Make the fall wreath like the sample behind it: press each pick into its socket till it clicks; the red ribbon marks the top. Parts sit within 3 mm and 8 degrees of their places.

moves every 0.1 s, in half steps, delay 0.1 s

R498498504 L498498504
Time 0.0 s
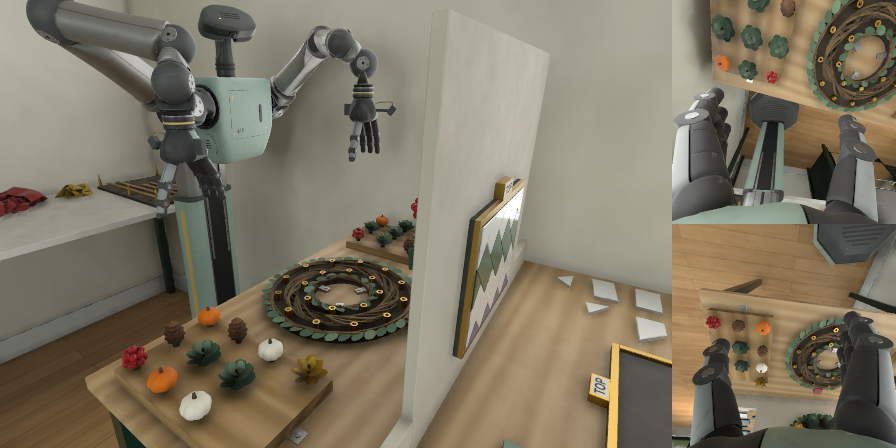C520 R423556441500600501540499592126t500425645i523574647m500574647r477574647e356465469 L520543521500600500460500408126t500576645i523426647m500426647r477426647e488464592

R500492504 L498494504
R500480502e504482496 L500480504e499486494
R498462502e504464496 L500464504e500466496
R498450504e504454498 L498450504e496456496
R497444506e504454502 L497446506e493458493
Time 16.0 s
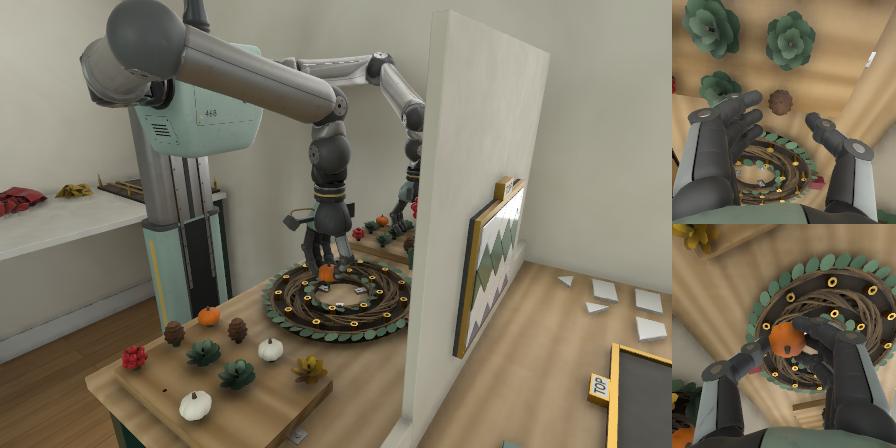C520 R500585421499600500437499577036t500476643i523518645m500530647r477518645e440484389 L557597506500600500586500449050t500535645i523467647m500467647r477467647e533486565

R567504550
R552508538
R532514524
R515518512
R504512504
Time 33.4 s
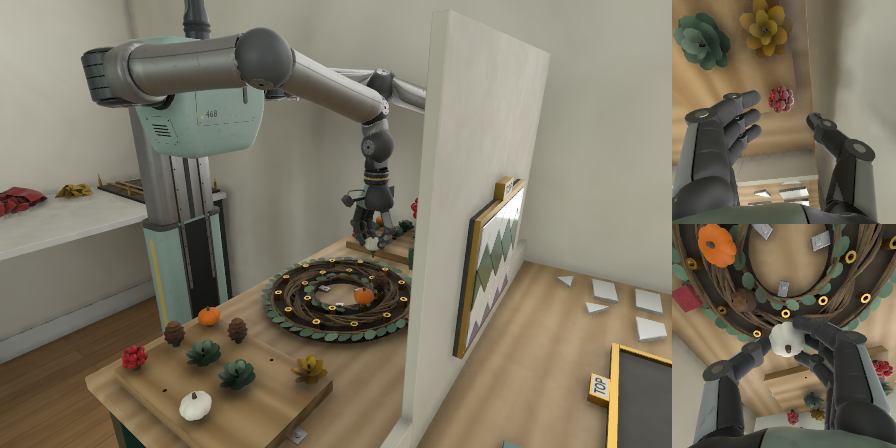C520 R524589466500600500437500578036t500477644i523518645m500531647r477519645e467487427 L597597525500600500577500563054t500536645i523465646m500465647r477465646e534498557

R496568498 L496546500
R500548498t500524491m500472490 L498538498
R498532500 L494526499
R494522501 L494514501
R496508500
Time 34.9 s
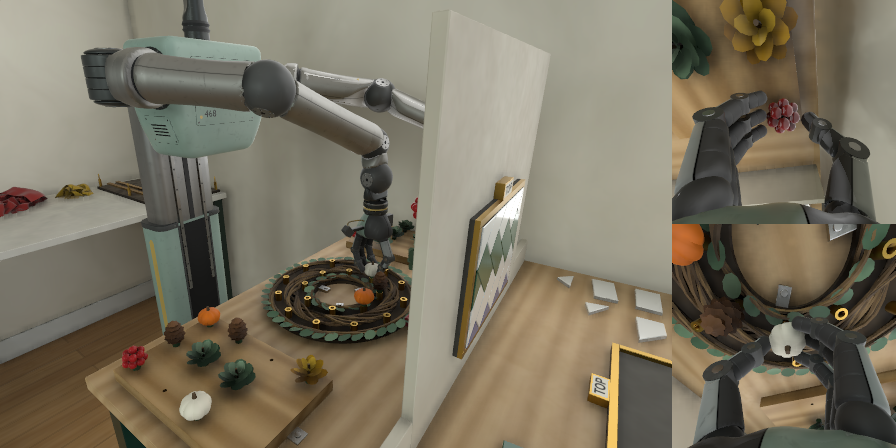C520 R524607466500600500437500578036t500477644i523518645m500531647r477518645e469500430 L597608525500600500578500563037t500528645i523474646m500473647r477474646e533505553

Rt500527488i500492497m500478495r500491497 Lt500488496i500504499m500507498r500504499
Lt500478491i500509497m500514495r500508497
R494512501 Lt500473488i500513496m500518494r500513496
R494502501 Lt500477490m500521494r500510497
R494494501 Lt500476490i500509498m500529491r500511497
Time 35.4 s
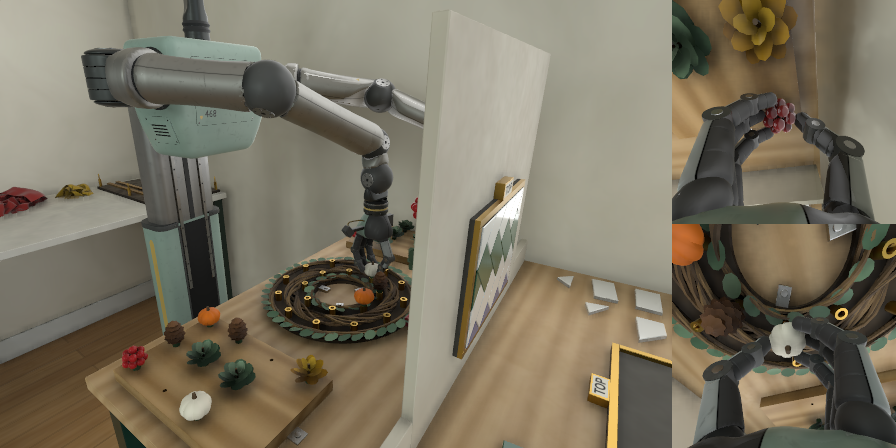C520 R524607466500600500437500578036t500477644i523518644m500531647r477518644e469500430 L597608525500600500578500563033t500521643i523484644m500470647r477482645e533505553

R496492502 Lt500477490i500508498
hold
hold
hold
hold
L492496501
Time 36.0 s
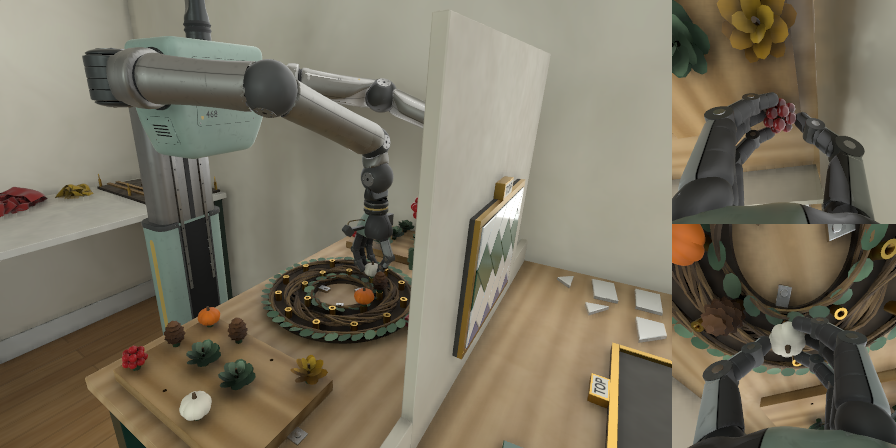C520 R524607466500600500437500578036t500477644i523518644m500531647r477519645e469500430 L597608525500600500577500563033t500521643i523485644m500470647r477483645e534505553

hold
hold
hold
R496498502t500514495i500496499m500489498r500495499 L494476501
R496500502t500499500i500499500m500499500r500499500 L494450501
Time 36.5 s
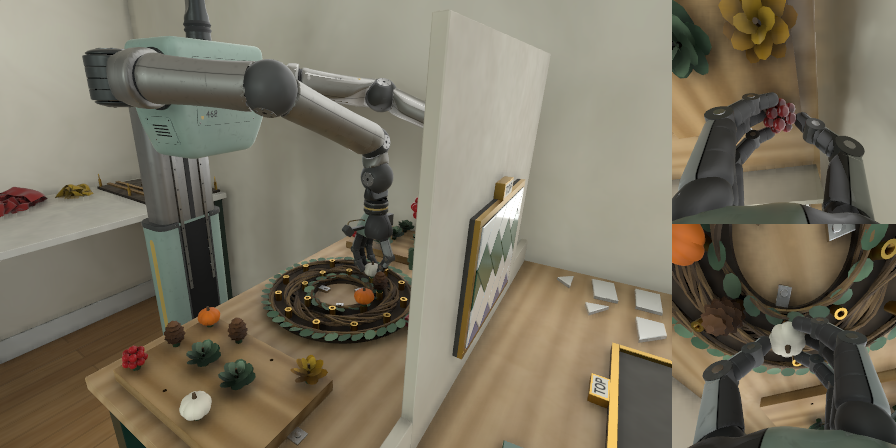C520 R524607466500600500437500578036t500477644i523518644m500531647r477519645e469499430 L597607525500600500578500563033t500521643i523485644m500470647r477483645e534505554

Ri500501500m500501500r500501500 L494428499
R496500500 L491420493e502452504
Rt500501500i500502500m500501500r500502500 L479422474
R496494500t500500499i500502500m500501500r500502500 L463434450
R496474500t500496500i500507501m500505500r500507501 L449458432
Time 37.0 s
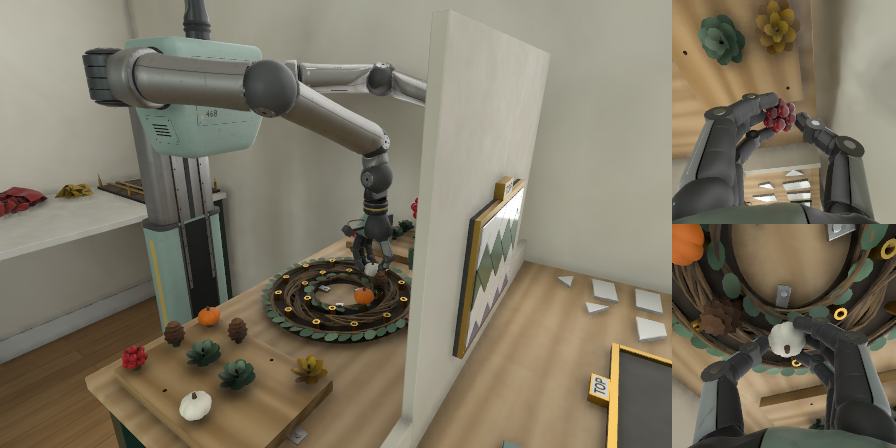C520 R524607466500600500437500578041t500474644i523519645m500532647r477520645e469500430 L594589521500600500577500563033t500521643i523485644m500470647r477483645e534493559

R494450497t500490500i500515501m500508500r500515501 L444482425t500477491
R485430488t500488500i500516501m500508499r500516501 L442494421
R474426479t500497501i500505501m500499500r500504501e484444460 L442496419
R448446456t500498501i500502501m500499500r500502501 L441498417
R427472436m500498500 L441498417t500477491i500505498m500527491r500508497
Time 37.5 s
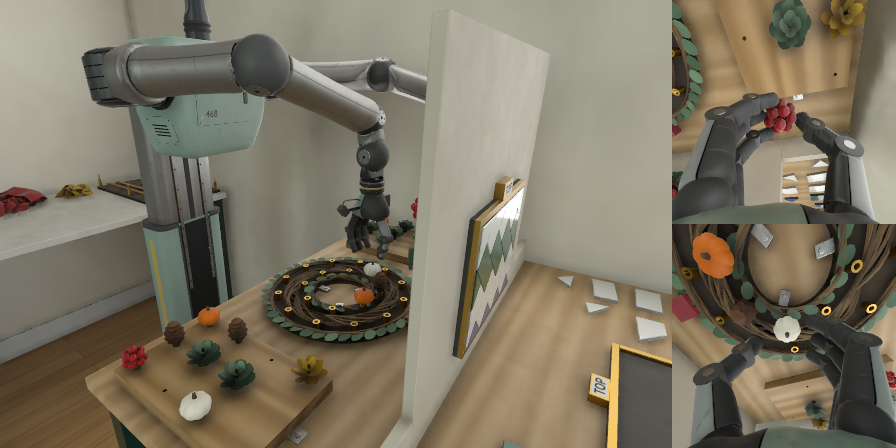C520 R520592463501600500437501577055t500465645i523533646m500538647r477533646e467490424 L580585501500600500577500563033t500521643i523485644m500471647r477483645e534490555

R418490425m500499500 L441498417e496498447
R414496424m500498500 L442498419t500478491e491486439
R413500426m500497500 L444496421e489486438
R413500426m500497500 L442498421t500479492i500504498r500507497
R417498429 L444496421m500526491
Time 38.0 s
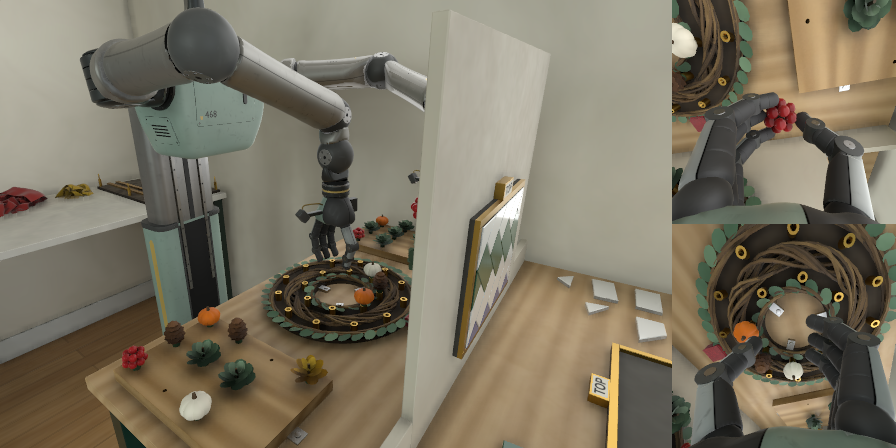C520 R498590443501600500437501578053t500465645i523533647m500536647r477533647e451485400 L566585478501600500577499563033t500522644i523485644m500471647r477483645e532488541

R415498426 L442498419
R417500427e418492439 L444498421t500480492r500507498
R416500424e414492444 L442500419
R415498426e409496450 L442500421e464502422
R417498429e404498455 L446500426e460496423
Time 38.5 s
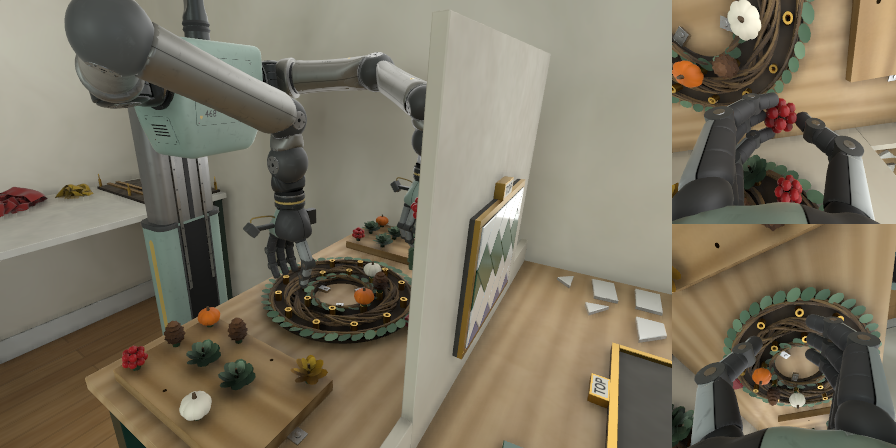C520 R476590422501600500437500577052t500465645i523533647m500534647r477533647e429483382 L551585456500600500577500563033t500522644i523485644m500471647r477483645e527489523

R417498429e400500461 L453502436
R419502431e401504469 L463508450
R432510442 L475514469
R450520458500500502500e439524485 L487516487
R473524475e463532490 L496510498498500502500
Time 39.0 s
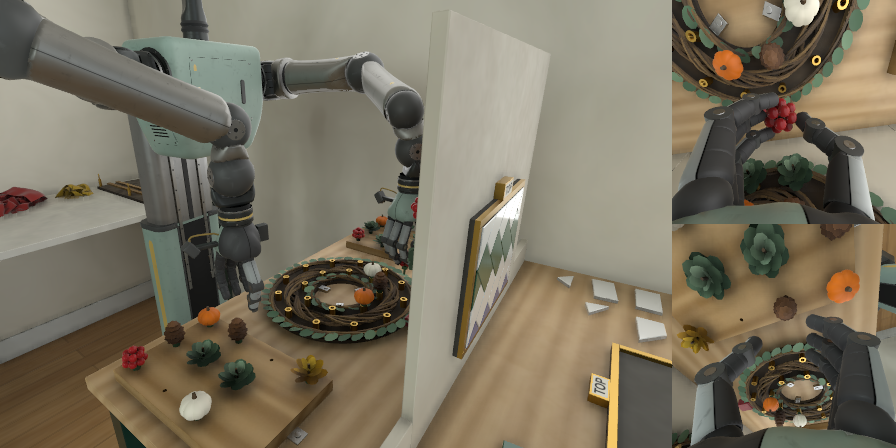C520 R456592404500600500437500577052t500465645i523533647m500534647r477533647e401484372 L541588441501600500577499563033t500522644i523485644m500471647r477483645e519491508

R487526491e485528494
R494516499
hold
hold
hold
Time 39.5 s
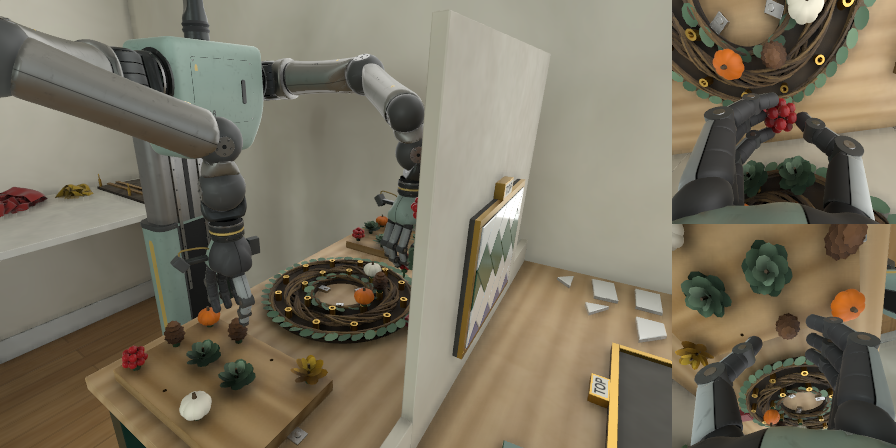C520 R453597401500600500437500577052t500465645i523533647m500534647r477533647e396489371 L541589441500600500577500563033t500522644i523485644m500471647r477483645e518492508

R500498502
L502498504
L503500506
hold
hold
hold
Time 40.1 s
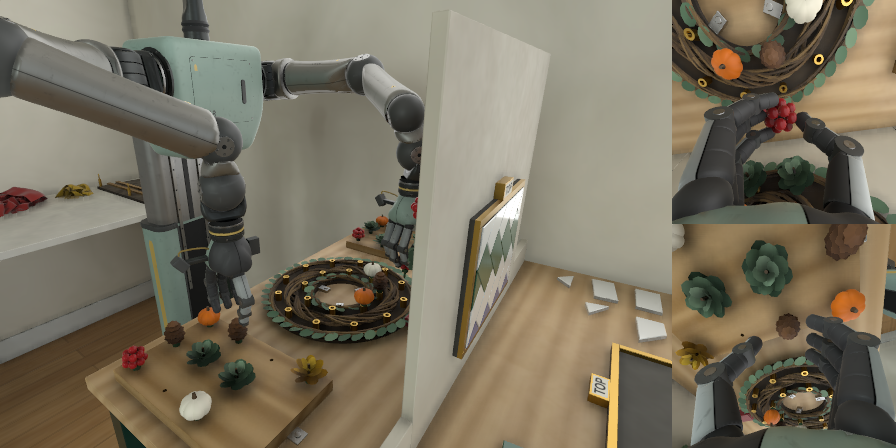C520 R453597401500600500437500577052t500465645i523533647m500534647r477533647e396489371 L541589441500600500577500563033t500522644i523485644m500471647r477483645e518492508

R500516504 L500534504
R500534504 L501566506
R502540502 L501568506
R502536502 L500548502
R498524504 L498532504
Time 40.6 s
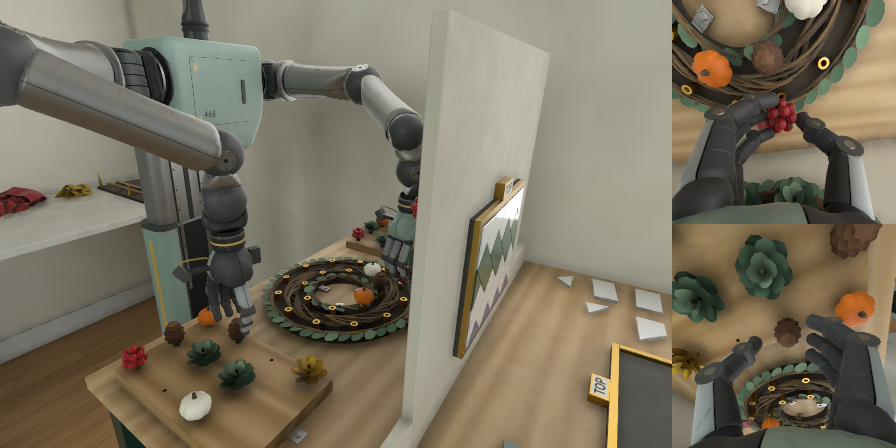C520 R453603401500600500437500577052t500465645i523533647m500534647r477533647e398492371 L542599441500600500577500563033t500522644i523485644m500471647r477483645e517499506

R498512502 L498520504
R498504502 L498510504
Lt500480493i500503500m500527491
R500498504
hold
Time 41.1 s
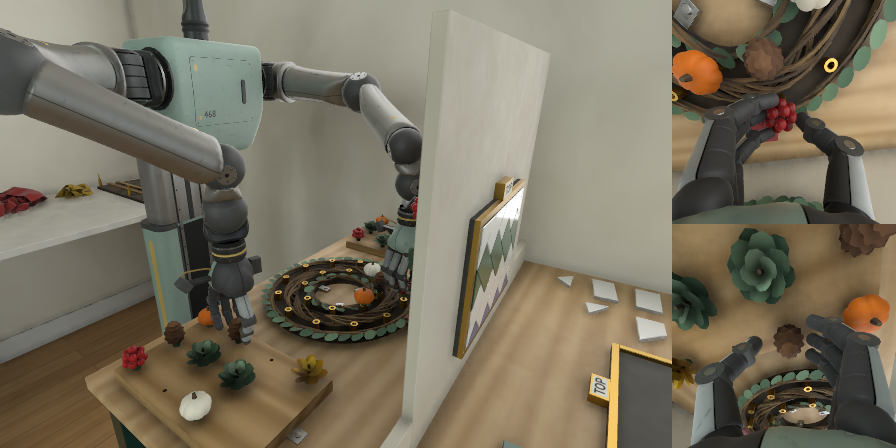C520 R453607401500600500437500577052t500465645i523533647m500534647r477533647e399494371 L542605441500600500578500563033t500522644i523485644m500471647r477483645e516502505

hold
hold
R500498504 Lt500481493i500502499m500525491r500505498
R501498506 Lt500482494
Lt500483494
hold
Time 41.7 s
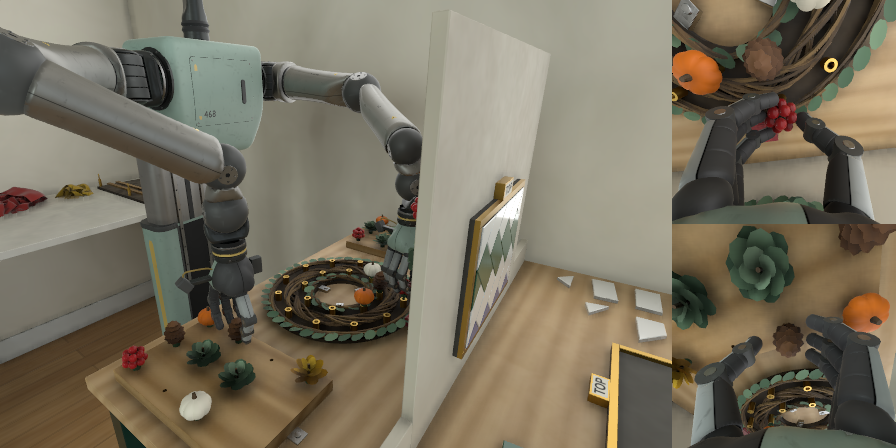C520 R453607401500600500437500577052t500465645i523533647m500534647r477533647e399494371 L542605441500600500577500563033t500522644i523485645m500471647r477484645e516502505

R500498502
hold
L498504504
L498520504
Rt500504500i500497500m500496500r500497500 L498526504
Rt500507500i500493500m500493500r500493500 L500516504
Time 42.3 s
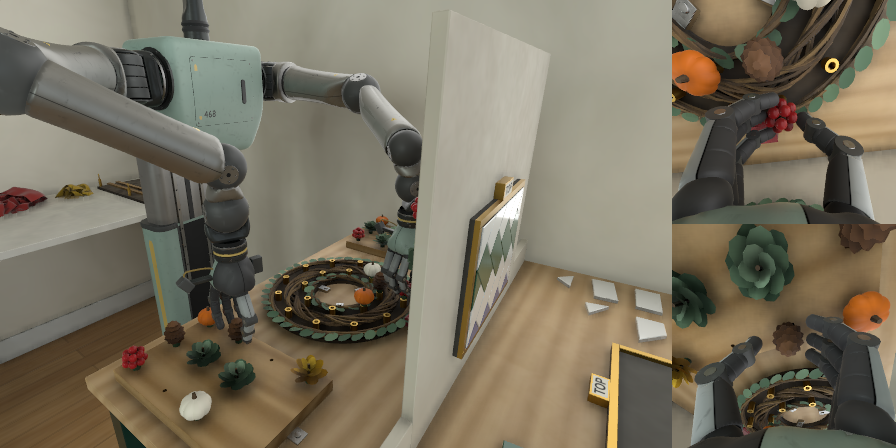C520 R454607402500600500437500577052t500465645i523533647m500534647r477533647e400494371 L542607441500600500577500563033t500523644i523485644m500472647r477484645e516504505

Rt500510500i500490500m500490500r500490500 L500514504500500500500t500479491i500504498m500518496
Rt500512500i500489500m500489500r500489500
Rt500512500i500489500m500488500r500488500 Lt500478490i500505498m500520495r500507498
Rt500504499i500498500m500498500r500498500 Lt500478490
Rt500512495i500496498m500492497r500496498 Lt500477490i500507498m500522495
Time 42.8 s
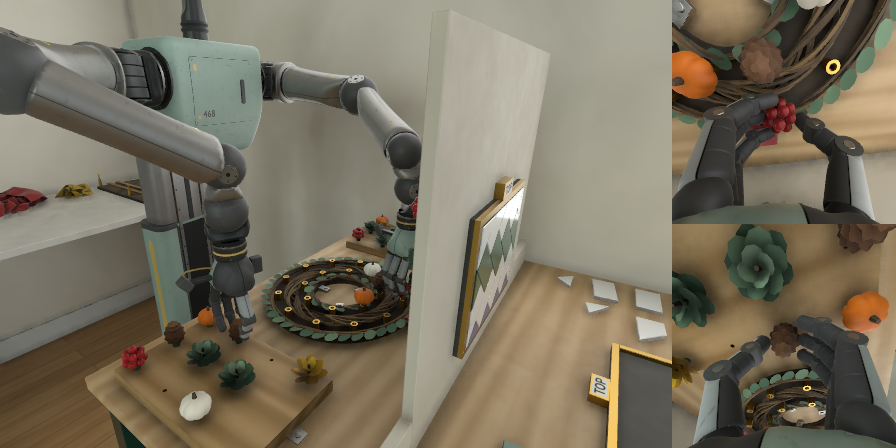C520 R453607402500600500437500577032t500475646i523521647m500525648r477521647e400494371 L542607442501600500577500563033t500521643i523484644m500470647r477483645e515504504

Rt500522490i500492496m500485494r500492496 Lt500476489m500523494r500509497
Rt500526487i500489495m500481493r500489495 L498508502
Rt500525488i500488496m500476492r500488496 L498498502
Rm500471490 L498492502
Rt500522490m500470490r500493498
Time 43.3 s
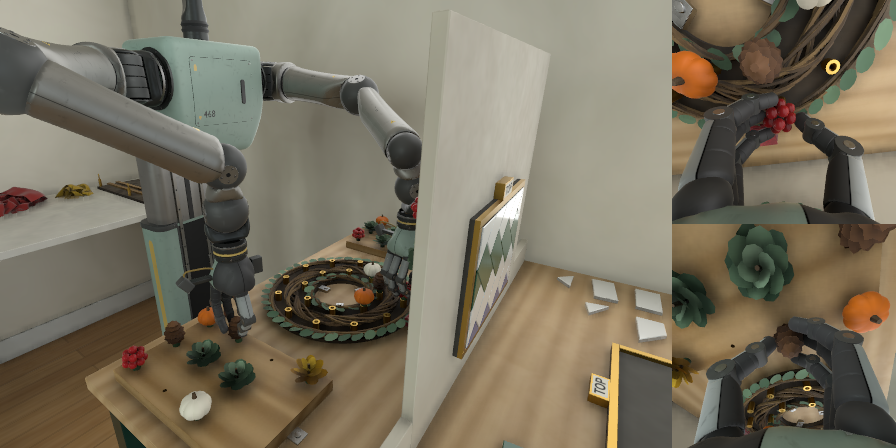C520 R454607402500600500437500577028t500483642i523514644m500529648r477513644e400494371 L542607442500600500577500563033t500520643i523484644m500470647r477483645e515504504

hold
Rr500496499
hold
hold
R500482502 L498496502t500487495i500504498m500513497r500505498
R500462502 L498500502t500499500i500501500m500501500r500501500
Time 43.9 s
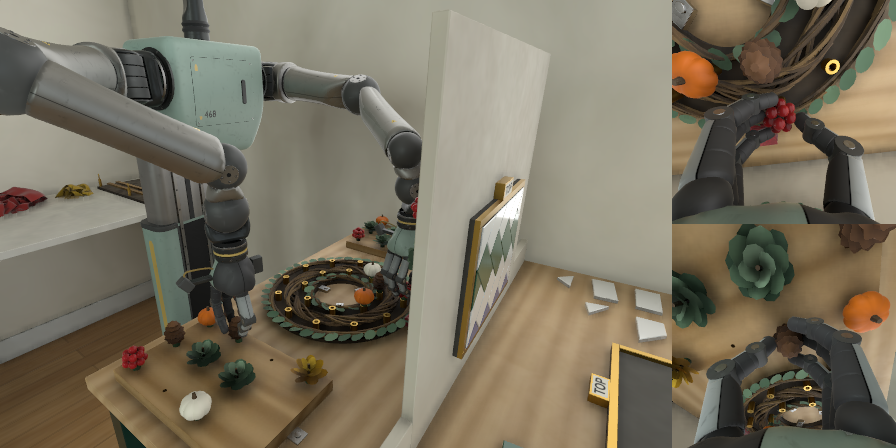C520 R454607402500600500437500577028t500482643i523513644m500528648r477511644e399494371 L542607442500600500577500563033t500521643i523484645m500470647r477483645e516504505

R500446502 Lt500501500i500499500m500499500r500499500
R500436504e492468501
R505432513t500521491r500497499e500462502 Lt500500499i500498500m500499500r500499500
R511434525 L500496502m500499500r500498500
R522446543 L500484502t500503500i500494500m500495500r500494500
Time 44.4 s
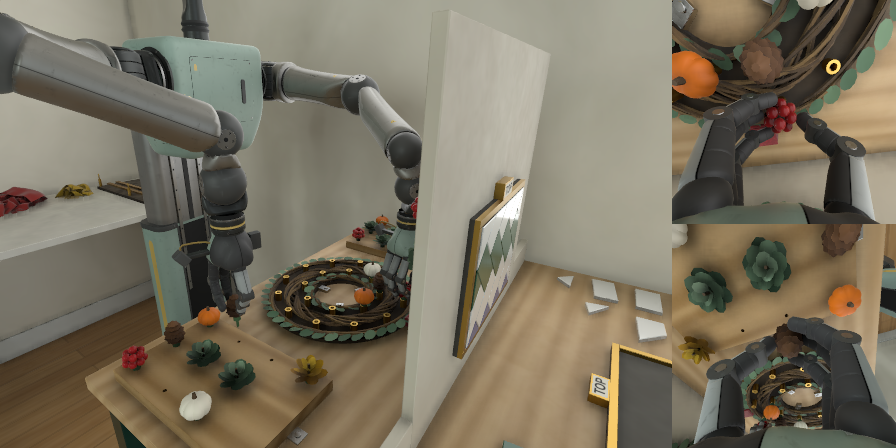C520 R454593402500600500437500577028t500482643i523513644m500528648r477511644e397487371 L542607441500600500577500563037t500523643i523484645m500468647r477482645e515504504

R528464555 L500470504t500510501i500484501m500493499r500485501
R533480566 L500456504t500515501i500482501m500492499r500484501
R535492568 L499448508500498500500t500505501i500494501m500502499r500495501
R535496570t500520492i500493498e574494522 L502446516500484500500t500503501i500497501m500501500r500498501
R535498570e574494526 L503450528500472500500t500504501i500497501m500498500r500497501
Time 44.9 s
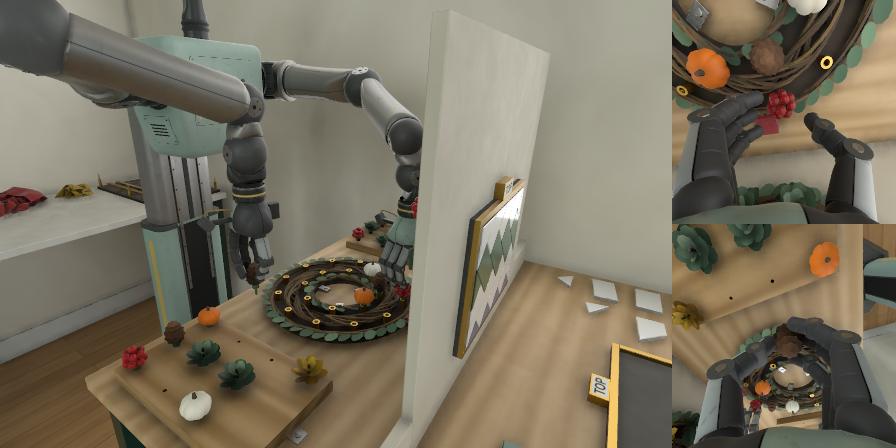C520 R462584416500600500437500577028t500482643i523513644m500528648r477511644e410483374 L542599441500600500577500564054t500534644i523468646m500462647r477468646e517498507

R535498570e573498530 L505464545502466500500t500508500i500492500m500493500r500492500
R535498570e573500534 L510476557500464500500t500509500i500491500m500492500r500491500
R535498568t500520492i500494498m500472490r500499500e567502535 L511490564500464502500m500495500e532488554
R537498568e566504539 L511496566500464502500m500499500e525482551
R535498568t500518493i500495498m500473490e564504541 L509498563500464500500m500501500e522488553
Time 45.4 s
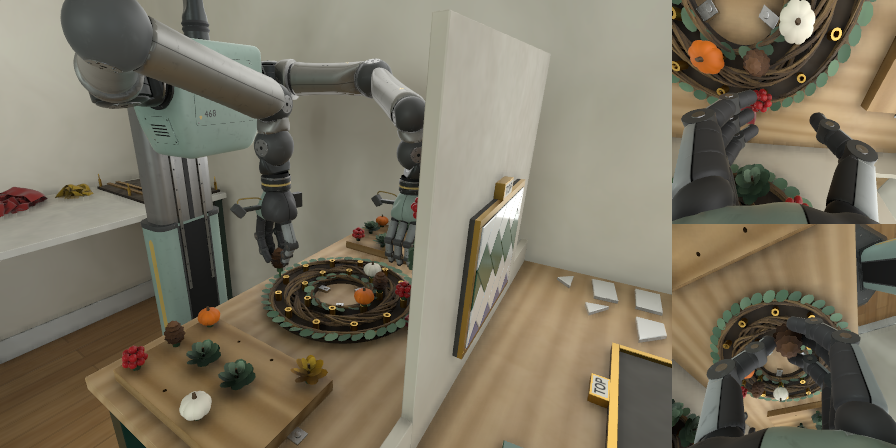C520 R471584435500600500437500577028t500481644i523512644m500528648r477510644e430482383 L544591453500600500554500584067t500541645i523460646m500456647r477461647e526493520

R535498568r500500499e562506543 L509496563500464500500m500502500
R533500568t500517493e558504545 L509498563500466500500m500502500
R533498566 L509500563500466502500m500502500
R533498566 L509500561500466502500e511500549
R533498566 L509498561502464500500e509490545
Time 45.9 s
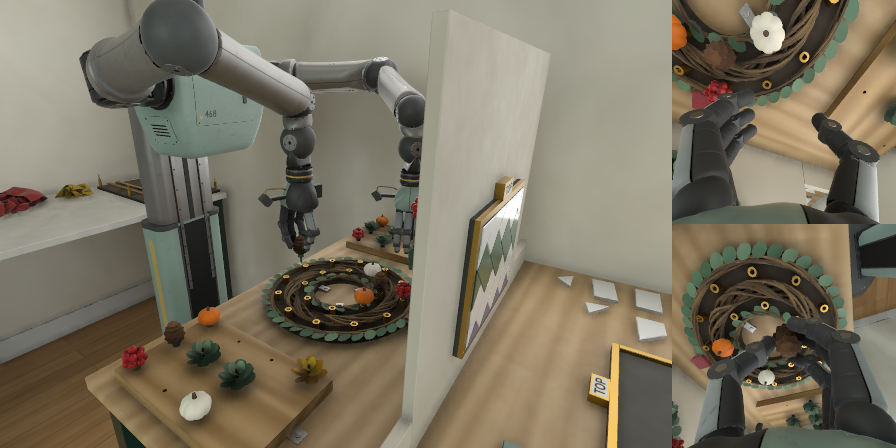C520 R481584453500600500437500577029t500481644i523513644m500527647r477511643e447483396 L547591470500600499524500597067t500543645i523459646m500458647r477459647e532492537

R533500566e548486562 L509498561502464500500e509490545
R531502564502500498500e543480563 L509498561500466500500e504498553
R528504555 L511496562500466500500e506502555
R521508545 L509498561500464500500e504506555
R513512526 L508500559500466500500e502508555
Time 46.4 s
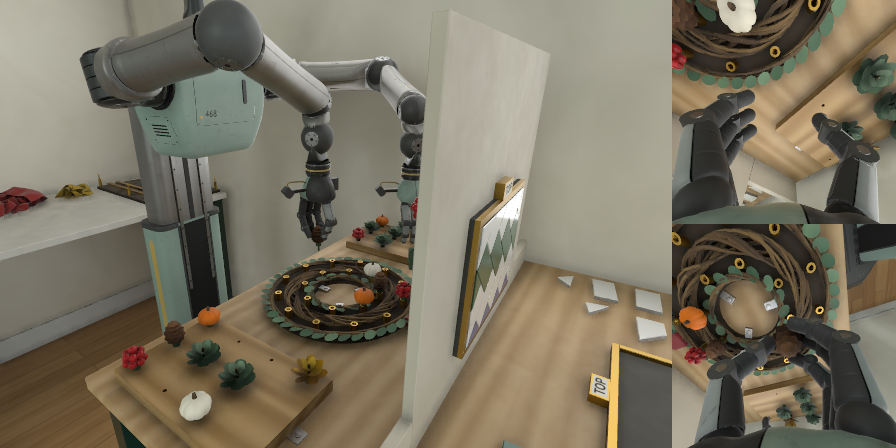C520 R490585470500600500437500577029t500481644i523513644m500527647r477511643e459481411 L550591487500600500490500600066t500543645i523459646m500459647r477459647e534490552

R505514513 L508500557500466500500e500504552
R500510504 L507502549500464500500
L506504539502466500500
L503506526502474500500
R496498498 L500506516500480500500
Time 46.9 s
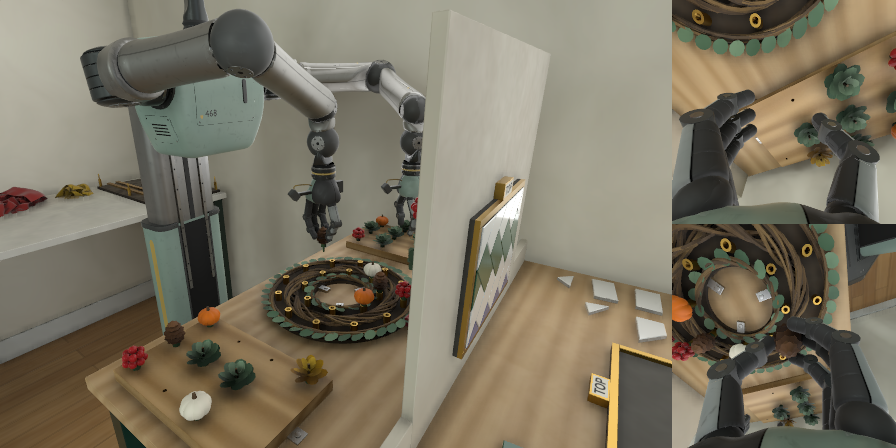C520 R493588474500600500437500577029t500481644i523513644m500527647r477511643e462483415 L553592501500600500459500591066t500543645i523459646m500459647r477459647e534491566

hold
L498500502500496500500
hold
hold
R498498500498500500500i500494497r500500501
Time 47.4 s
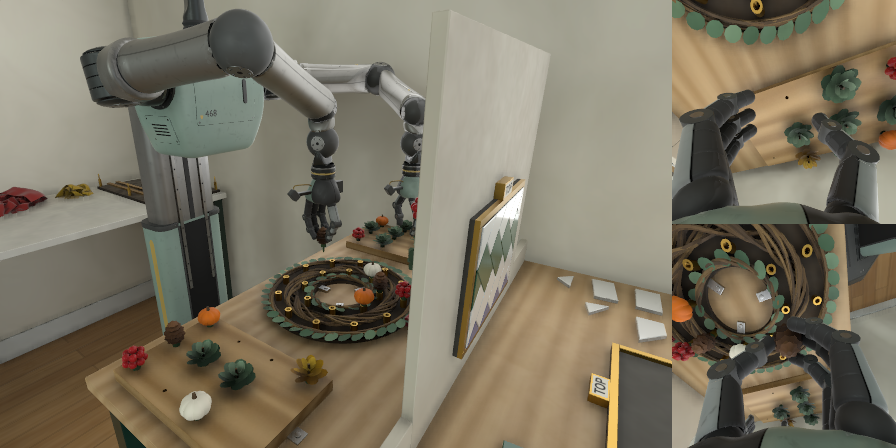C520 R492588474500600501437500577029t500481644i523513644m500527647r477511643e461483415 L553593503500600500450500586066t500543645i523459646m500459647r477459647e534493568

hold
R496498500500500500500 L496498498
L494498495
hold
hold
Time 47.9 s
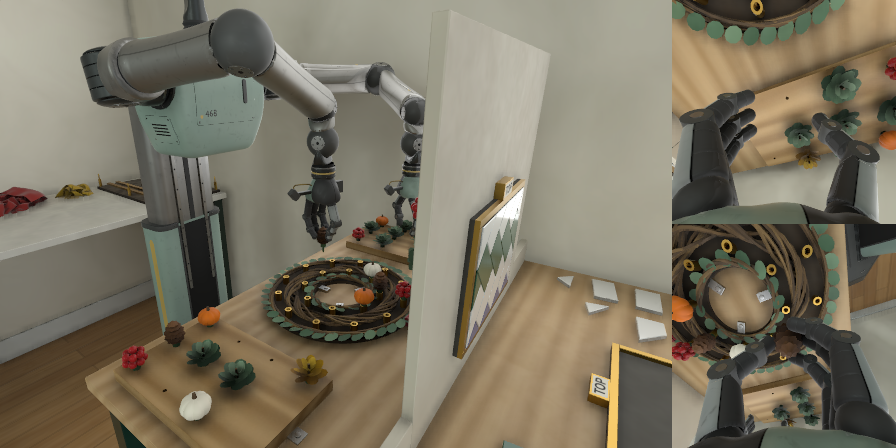C520 R492587474500600500437500577029t500481644i523512644m500527647r477511644e462483415 L553593503500600500450500587066t500543645i523459646m500459647r477459647e534493568

Rt500516494i500495498m500473489r500501500
hold
R498516500
R496548498
R496566496
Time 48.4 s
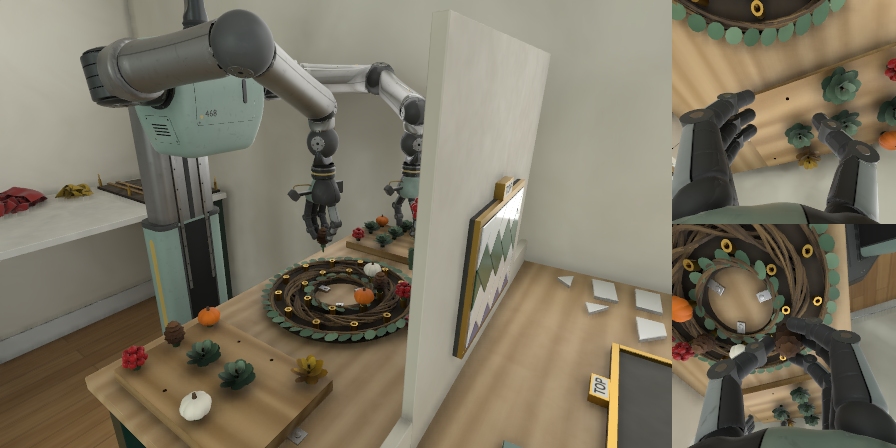C520 R492589474500600500437500577029t500481644i523512644m500527647r477510644e462484416 L553593503500600500450500587066t500543645i523459646m500459647r477459647e534493568

R496558498
R496542500
R498528500
R496516500
R496506500
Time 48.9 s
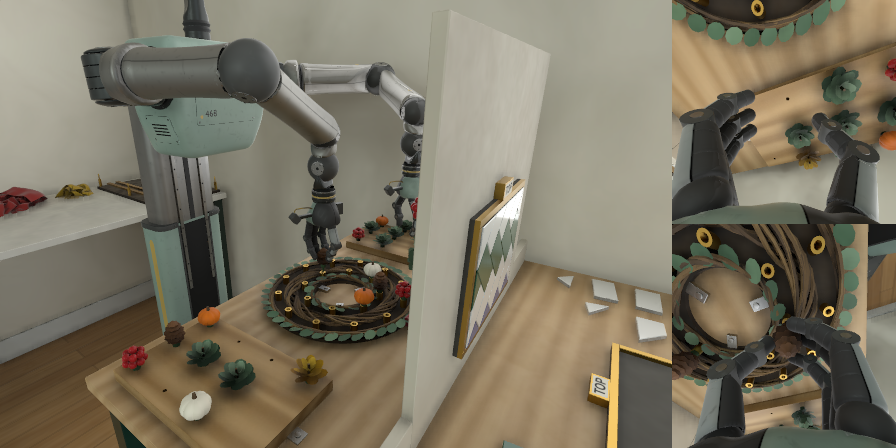C520 R492603474500600500437500577029t500481644i523512644m500527647r477510644e463493417 L553593503500600500450500587066t500543645i523459646m500459647r477459647e534493568

hold
hold
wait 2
R498498498
R496498496
hold
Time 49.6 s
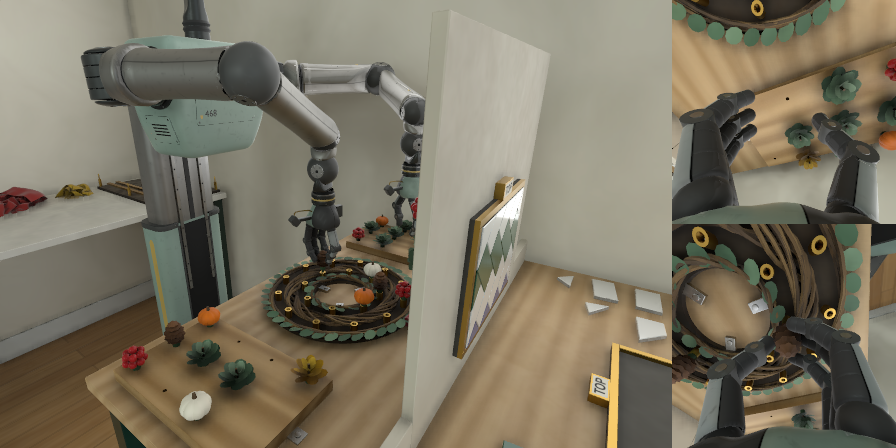C520 R492604474500600500437500577029t500481644i523512644m500527647r477510644e463494417 L553593503500600500450500587066t500543645i523459646m500459647r477459647e534493568

hold
hold
R498514500
R498528500
R498524500
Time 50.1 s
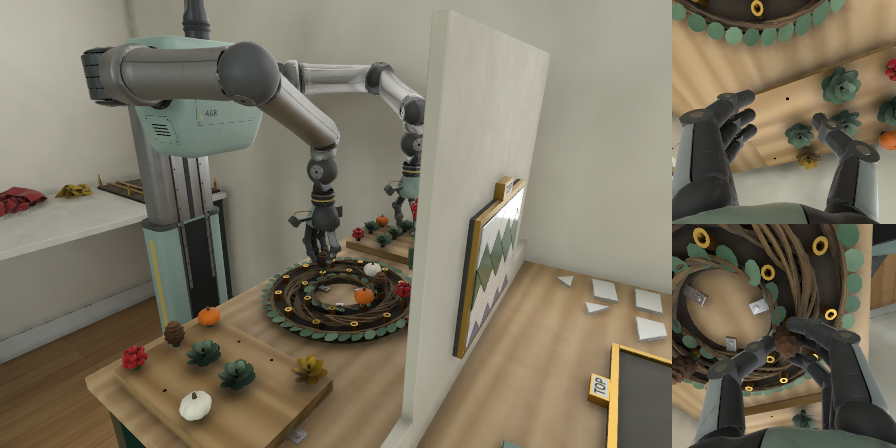C520 R492605473500600500437500577029t500481644i523512644m500527647r477510644e463495417 L553593503500600500450500587066t500543645i523459646m500459647r477459647e534493568

R498510500t500521490i500497499m500481496r500498499
R498500500
R498492500t500522489i500495498m500479495r500497498
R498492500t500523489i500492497m500476493r500495498
hold
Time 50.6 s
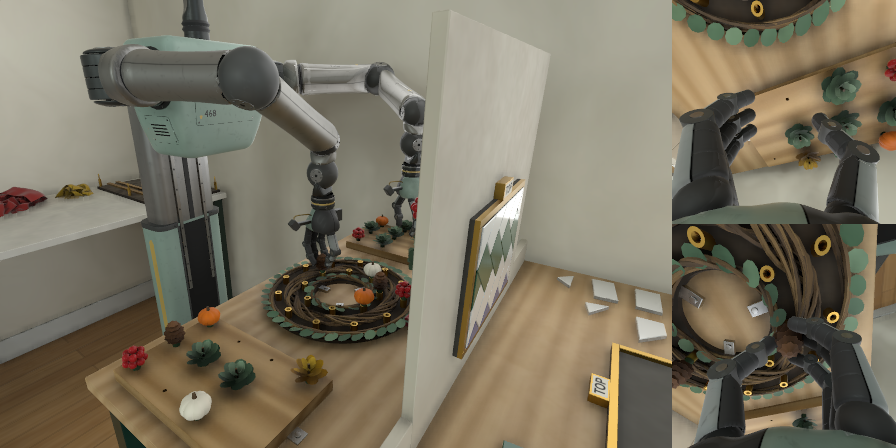C520 R492606473500600500437500577029t500482643i523513644m500529647r477511644e463496417 L553593503500600500450500587066t500543645i523459646m500459647r477459647e534493567

Rm500475493
hold
Rt500517493i500494498m500481496r500497499
R498496502t500506498i500498499m500493499r500499500
R498498500t500499500i500501500m500501500r500501500
hold
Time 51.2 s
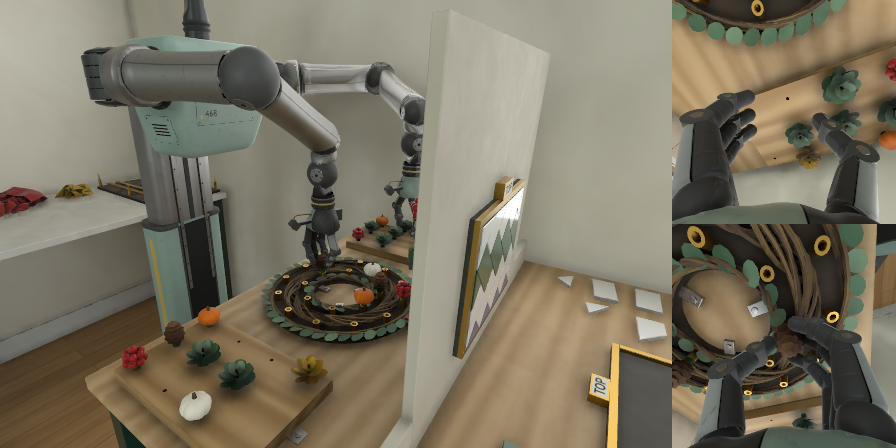C520 R492606473500600500437500577030t500481644i523514644m500529648r477511644e463496417 L553593503500600500450500587066t500543645i523459646m500459647r477459647e534493568

Ri500501500m500501500r500501500
Rt500500499i500501500r500502500
R498494502t500497500i500503500m500502500r500504500
R498476502t500491500i500511501m500506499r500512501
R496454500t500487501i500518501m500509499r500521502
R491436491t500488501i500517501m500507499r500519502e491452489
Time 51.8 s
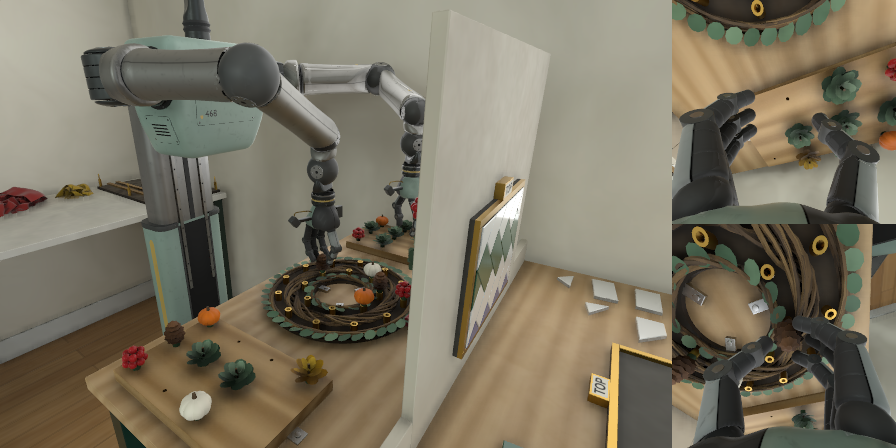C520 R492603474500600500437500577041t500476644i523521645m500534647r477518644e463494417 L553593503500600500450500587066t500543645i523459646m500459647r477459647e534493568

R480432478t500497501i500504501m500498500r500506502
R463450454t500497501i500502501m500499500r500502501
R447474430t500495501i500503501m500502500r500503501
R438490419t500495500m500503499
R436498419t500496500i500503500m500501500r500504500
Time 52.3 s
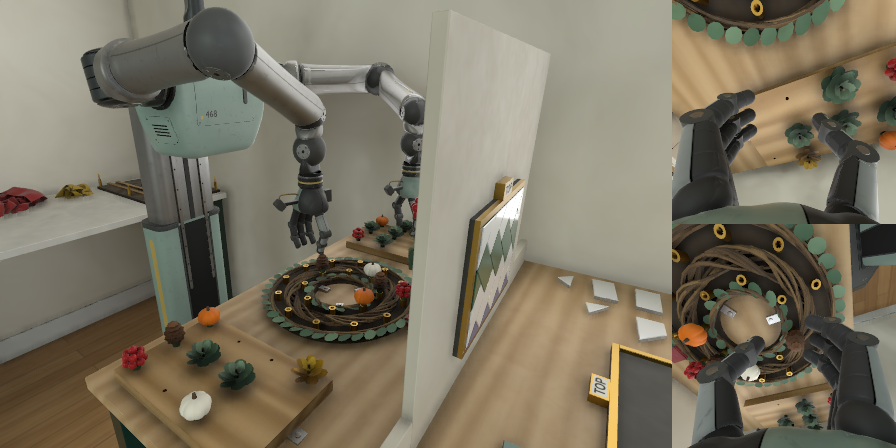C520 R484590462500600500437500577054t500467645i523533647m500538647r477532647e456484406 L553593503500600500450500587066t500543645i523459646m500459647r477459647e534493568

R438500421m500499500e435490435
R438498421m500498500
R438498423m500497500
R438500421m500497500
R438500419
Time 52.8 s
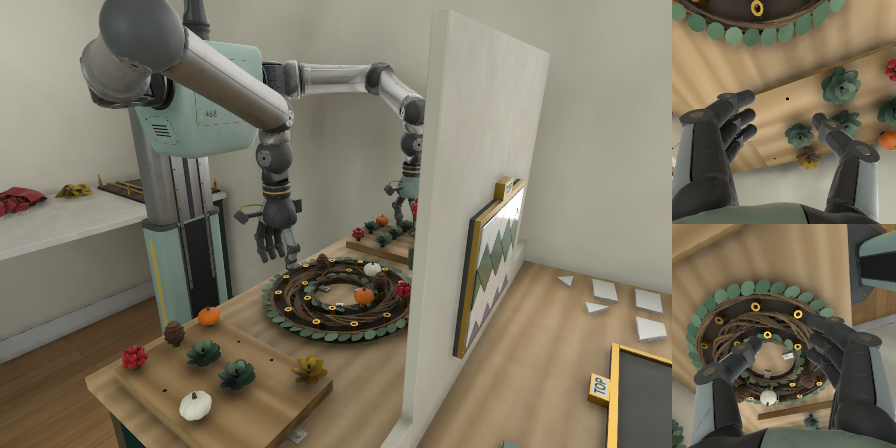C520 R467590440500600500437500577055t500464645i523535647m500537647r477535647e436482387 L553593503500600500450500587066t500543645i523459646m500459647r477459647e534493568

R438500421e406496454
R438500421e398500457
R438498421e386520459
R438498421e383526467
R440500423e392518480
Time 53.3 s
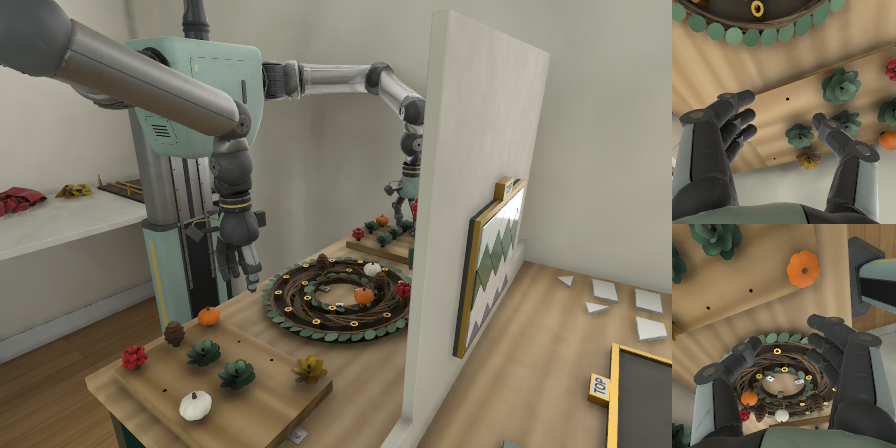C520 R451590418500600500437500577054t500464645i523535647m500536647r477535647e407483373 L553593503500600500450500587066t500543645i523459646m500459647r477459647e534493568

R447502432e409510490
R458504445498498500500
R472506465 L500498502
R480510478
R491506491
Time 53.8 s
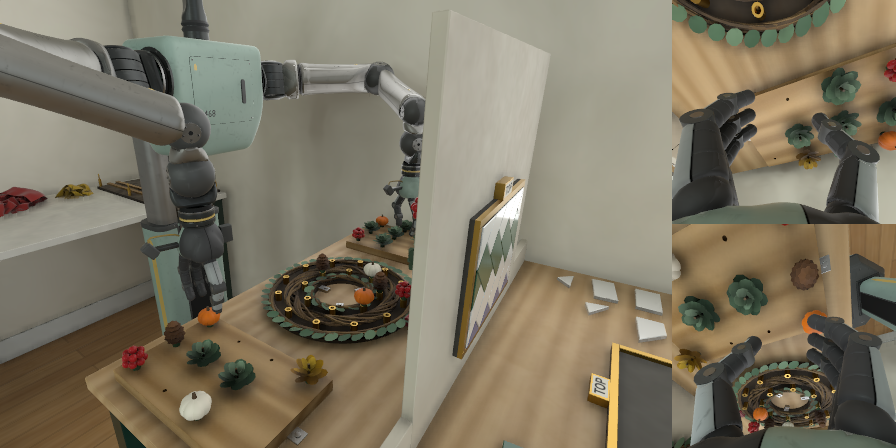C520 R440592403500600500436500577054t500464645i523535647m500536647r477535647e383487370 L553593503500600500450500587066t500543645i523459646m500459647r477459647e534493568

hold
R500498502
hold
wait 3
R500498504
hold
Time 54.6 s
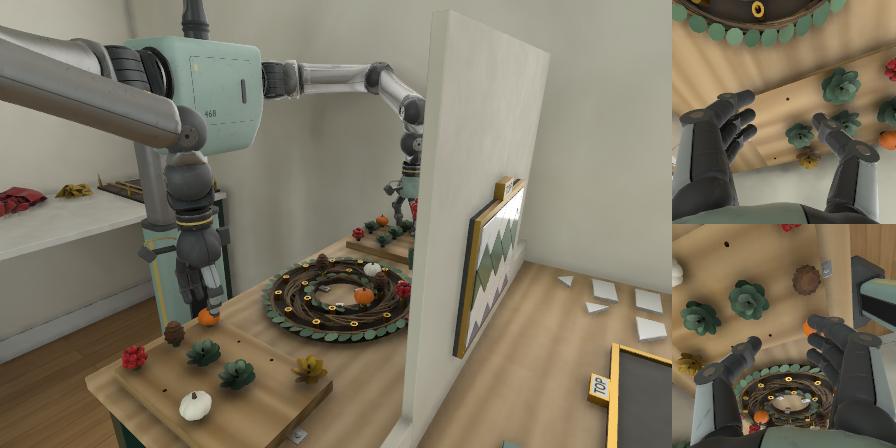C520 R440592402500600500436500577054t500464645i523535647m500536647r477535647e382488370 L553593503500600500450500587066t500543645i523459646m500459647r477459647e534493568

hold
hold
B499496500
B494485499
R498500500 B488471499
B483458499
